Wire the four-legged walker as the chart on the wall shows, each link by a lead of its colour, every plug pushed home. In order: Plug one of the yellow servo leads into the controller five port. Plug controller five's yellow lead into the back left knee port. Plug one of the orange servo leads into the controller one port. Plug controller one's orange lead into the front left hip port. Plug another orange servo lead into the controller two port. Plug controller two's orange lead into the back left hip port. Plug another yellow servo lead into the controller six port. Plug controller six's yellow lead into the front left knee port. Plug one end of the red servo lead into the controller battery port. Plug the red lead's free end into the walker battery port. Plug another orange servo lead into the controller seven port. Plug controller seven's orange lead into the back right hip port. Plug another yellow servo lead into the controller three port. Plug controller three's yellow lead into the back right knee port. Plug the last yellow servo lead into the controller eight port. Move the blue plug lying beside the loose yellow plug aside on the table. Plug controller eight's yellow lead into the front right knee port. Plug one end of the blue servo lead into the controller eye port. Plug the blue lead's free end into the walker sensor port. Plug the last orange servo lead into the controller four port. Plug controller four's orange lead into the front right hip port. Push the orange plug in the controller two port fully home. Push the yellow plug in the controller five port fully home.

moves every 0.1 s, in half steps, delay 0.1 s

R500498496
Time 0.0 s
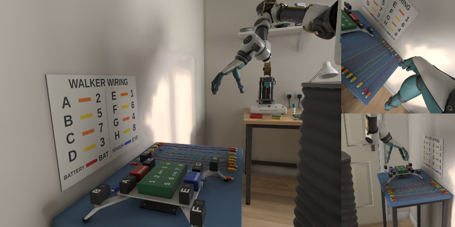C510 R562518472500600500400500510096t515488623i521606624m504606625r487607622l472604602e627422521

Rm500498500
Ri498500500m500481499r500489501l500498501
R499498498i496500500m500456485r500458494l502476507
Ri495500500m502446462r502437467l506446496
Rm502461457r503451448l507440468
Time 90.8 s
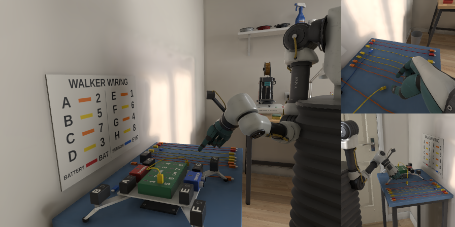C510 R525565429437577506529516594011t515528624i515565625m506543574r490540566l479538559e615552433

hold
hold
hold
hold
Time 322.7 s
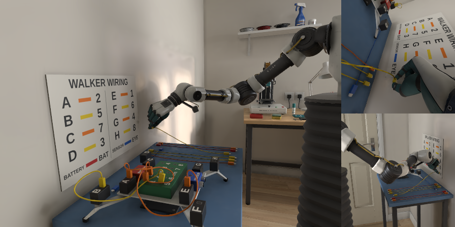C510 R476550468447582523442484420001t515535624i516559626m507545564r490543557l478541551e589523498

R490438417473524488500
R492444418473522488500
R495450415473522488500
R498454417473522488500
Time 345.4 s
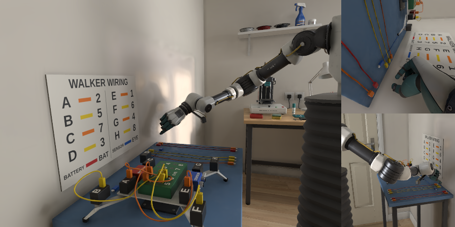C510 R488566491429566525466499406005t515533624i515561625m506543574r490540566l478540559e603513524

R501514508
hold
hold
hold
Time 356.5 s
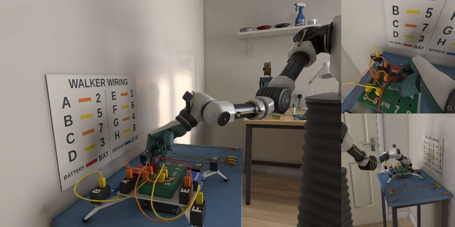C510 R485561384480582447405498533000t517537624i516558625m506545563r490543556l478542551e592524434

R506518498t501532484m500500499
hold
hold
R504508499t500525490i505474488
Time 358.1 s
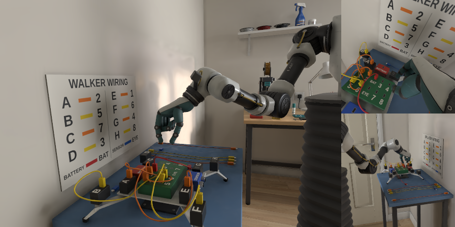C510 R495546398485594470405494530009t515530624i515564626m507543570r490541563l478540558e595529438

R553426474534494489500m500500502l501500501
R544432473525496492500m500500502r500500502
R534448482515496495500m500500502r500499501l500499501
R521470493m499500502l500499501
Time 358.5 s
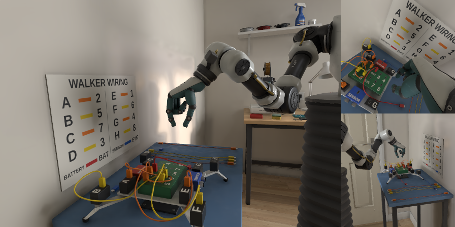C510 R505532395492599489403495525009t515530624i515564626m507543572r490541566l479539559e596523427

R510484497
Rm500501501
Rm500501501
hold
B500496503
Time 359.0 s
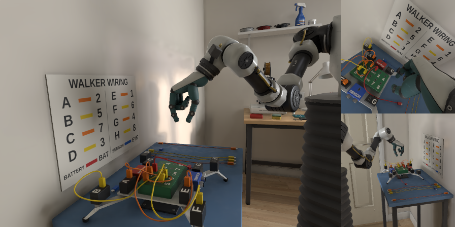C510 R506531395492599490403495524009t515530624i515564626m506543574r490540566l479539560e596522426

B500487513
B501475524
B501467531
B501466531
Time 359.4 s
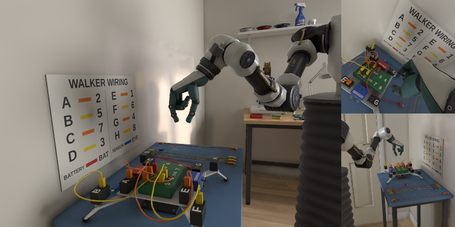C510 R505530392492599490402495521009t515530624i515564626m506544574r490540566l479539560e593522427

B500475523
hold
hold
hold
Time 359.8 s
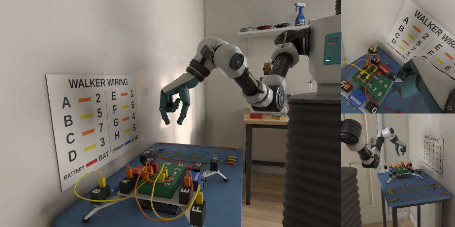C510 R499531391494599489401496515009t515530624i515564626m506544574r490540566l479539560e588522429

hold
hold
hold
hold
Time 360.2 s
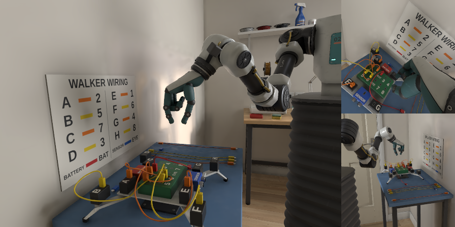C510 R501530389493599489401495515009t515530624i515564626m506544574r490540566l479539560e588522429

hold
hold
R504494499
R502484502e497486503
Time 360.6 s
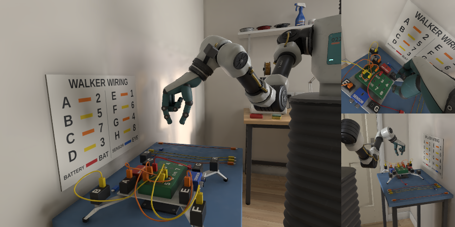C510 R501531390493599489401495515009t515530624i515564626m506544574r490540566l479539560e588522429

R500468502e498470502
R502454502e500454502
R504462501e501458504
R504478499e501474504
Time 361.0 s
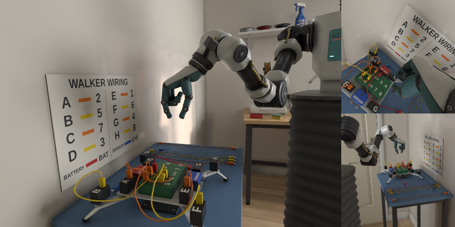C510 R501524390493599489401495515009t515530624i515564626m506544574r490540566l479539560e588515430

hold
hold
hold
hold
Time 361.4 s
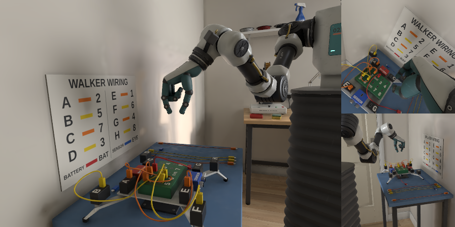C510 R501524390494599489401495515009t515530624i515564626m506544574r490540566l479539560e588514430

hold
R510516516506500499500
R515538531512500497500
R518556543524500497500
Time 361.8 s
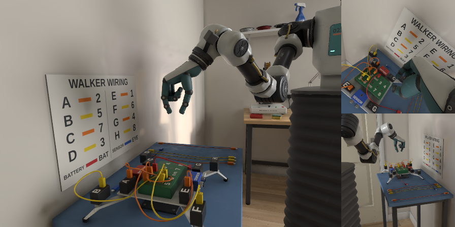C510 R501524391494599490401495515009t515530624i515564626m506544574r490540566l479539560e588515430

R518558545532500495500
R520558543538500494500
R518554537539500493500
R518552535539500493500
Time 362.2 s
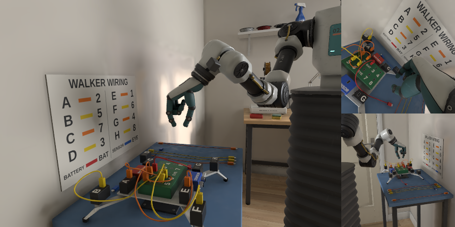C510 R504536400497599510401496514009t515530624i515564626m506544574r490540566l479539560e592520433

R516550535539498493500
R516550535539498493500
R516550535539498493500
R518554535539500493500
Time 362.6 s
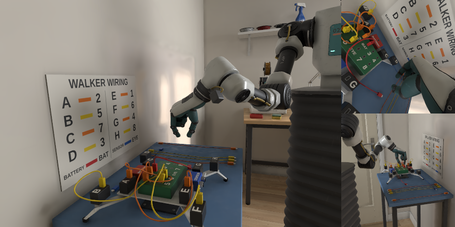C510 R507547409502593537401497512009t515530624i515564626m506544574r490540566l479539560e594521434

R518558535539500493500
R520566535538498494500
R518572533534498495500
R513562524524498497500
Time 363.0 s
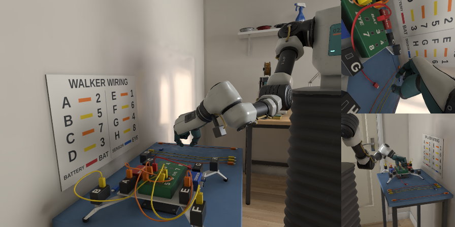C510 R511561418506577563401499510009t515530624i515564626m506544574r490540566l479539560e595523434

R507540513
R505518505502500500500
hold
hold
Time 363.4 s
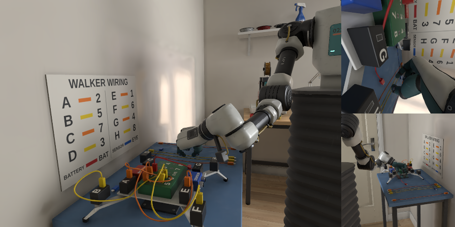C510 R512569421507572569401500510009t515530624i515564626m506544574r490540566l479539560e595523434

R502496500
hold
R503510505
R503536514
R502552520
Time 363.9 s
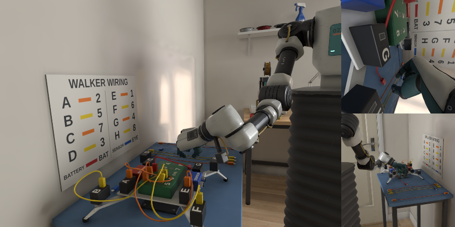C510 R512573422507572569401500510009t515530624i515564626m506544574r490540566l479539560e595523435

R502548518
R503536512
R504524507
R503512503
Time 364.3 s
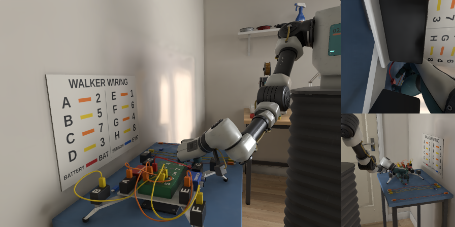C510 R512581424507572569401500510009t515530624i515564626m506544574r490540566l479539560e594523436

hold
hold
Rt501505500i501495500
hold
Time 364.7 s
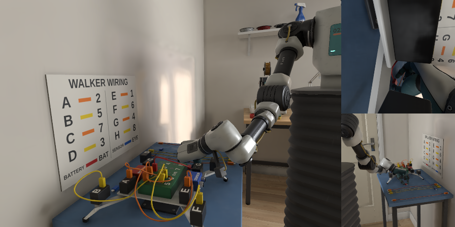C510 R512581425507572569401499510009t514530624i515564626m506544574r490540566l479539560e594523436

Rt501505500i501494500
Rt500505500i501493500
Ri501492499
Rt500501500i501494499
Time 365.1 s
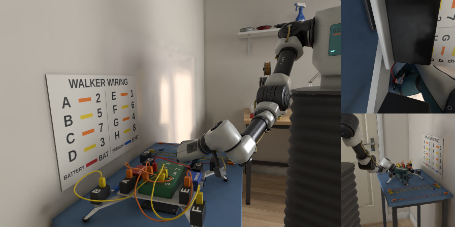C510 R512581424506572569401499510002t515535625i515560627m506544574r490540566l479539560e594523436

Rt501506498i502489497m500500499r500500499l500500499
Rt502512495i503484494m500500497r500500497l501500497
Rt502516494i504480492
Rm500500497r500500497l501501497
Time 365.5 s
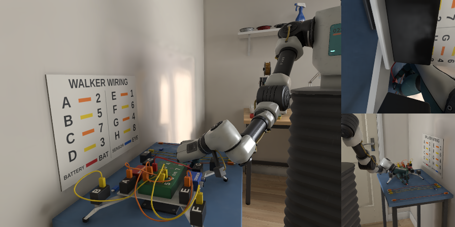C510 R512581425506572569401499510000t515536624i516559626m506544572r490540564l479539558e594523436

Rm500500497r500500497l501500497
Ri502481493m500500497r500500497l500500498
Rm500500497r500500497l500500498
hold
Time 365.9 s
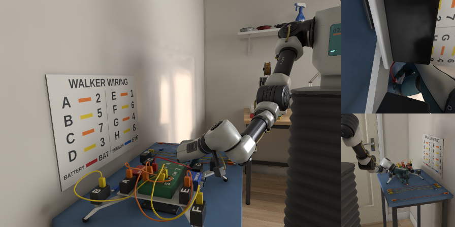C510 R512581425506572569401499510000t515536624i516558626m506544569r491540560l479539555e593523436

Rt502516495m500500497r500501497l500501498
R506494501
R504482499m500500497l500501498
R496454493496500499500t502513495i503484494m500500497r499501499
R484420485488500503500t502509497i502490496m500501498l500501499
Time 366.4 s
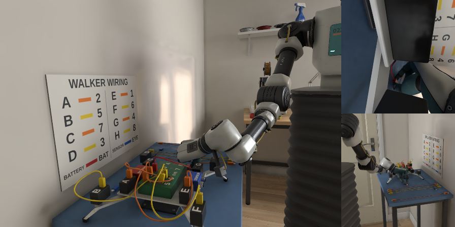C510 R512581425507572569401500510000t515536624i516558626m506544565r491541557l479540552e594524436

R475398479480498504500t502508497i502491497r499502499
R466392475474496504500t502509498i501492498r500502500
R461394470470494505500m500500501l500500501
R460398466466492505500i501491497r500500501
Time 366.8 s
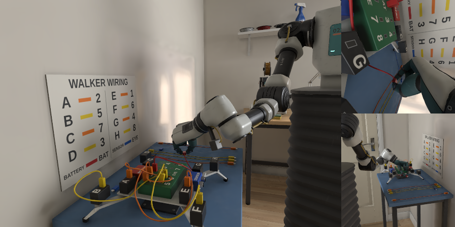C510 R506561419504582557400499508002t515535624i516558626m506545563r490543556l478541551e592522437

R461404464464490506500
R463406463462490506500
R465414463462490506500
R465418463463488508500
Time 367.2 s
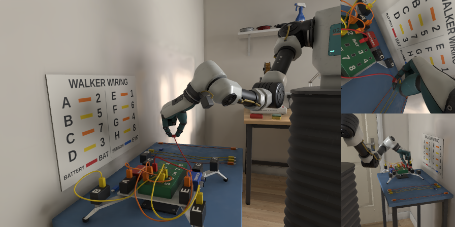C510 R498545412498592538400497503002t516535625i516558626m506545564r490542557l478541552e588519436

R467420460463488510500
R468420458463490510500
R469420452463492510500
R469420445463492510500
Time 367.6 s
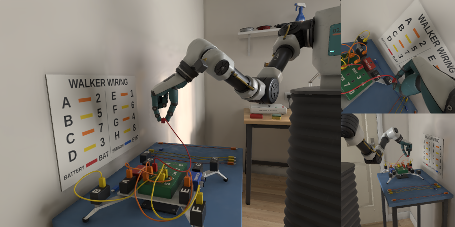C510 R489528402490599510401490496002t516535625i516558626m506545564r490542557l478541552e581513436

R470420439464494512500
R471420433464498512500
R473424426466500512500t501510497i501490497
R476426419470504511500t501509497i501491497
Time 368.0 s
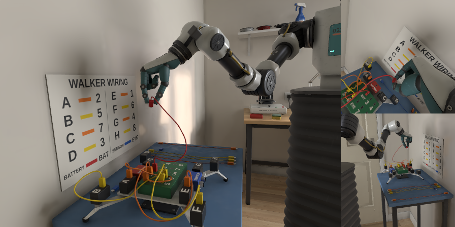C510 R483514390483598488402483496002t516535625i516558626m506545564r490542557l478541552e578507433

R481432414474508510500t501511497i501490497r500500499
R484440411477512507500t501512496i502488496m500500499l501500499
R491454412480512504500t501514495i502486495r500501499
R498472418484514502500t502515495i503484495
